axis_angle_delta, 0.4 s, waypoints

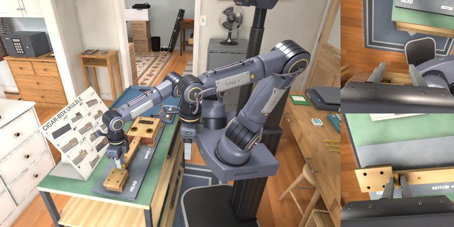R 558 156 931, 0 0 -100, -35 -94 0, 16. L 299 326 1117, 0 0 -100, -30 -96 0, 58. Base. Camera 436 897 1606, -11 -85 -51, -99 14 -2

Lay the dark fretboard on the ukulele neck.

right position: -0.5 -2.0 2.5
left position: 0.0 0.0 0.0
base: 0.0 0.0 0.0
